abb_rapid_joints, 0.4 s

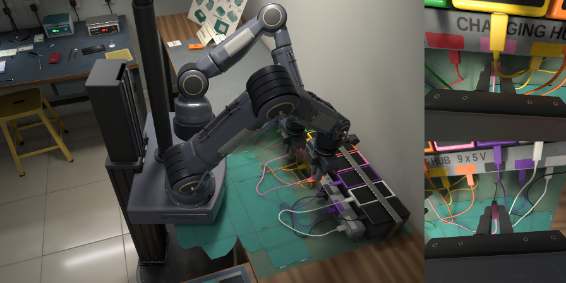R joints -17 38 -3 100 -23 50 14, 466 -108 147, 0 1 -100, 29 -96 -1, 12. L joints 5 54 25 108 -63 45 83, 427 87 37, 0 0 -100, 29 -96 0, 15. Torso joints 551. Base. Camera 148 -795 998, -1 70 -71, 100 0 -2
T_ROB_R: MoveAbsJ [-17.5,38.4,-3.0,99.6,-22.9,49.5,14.1], vmax, fine, tool0;
T_ROB_R: g_MoveTo 11.8;
T_ROB_L: MoveAbsJ [5.1,54.3,24.9,107.8,-63.5,45.4,83.1], vmax, fine, tool0;
T_ROB_L: g_MoveTo 14.8;
Set_torso [550.8];
Set_base [0.0,0.0,0.0];

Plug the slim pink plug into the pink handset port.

T_ROB_R: MoveAbsJ [-17.5,38.4,-3.0,99.6,-22.9,49.6,14.0], vmax, fine, tool0;
T_ROB_R: g_MoveTo 0.0;
T_ROB_L: MoveAbsJ [6.2,54.9,25.2,104.8,-62.1,46.8,79.5], vmax, fine, tool0;
T_ROB_L: g_MoveTo 0.0;
Set_base [-0.1,0.1,0.0];
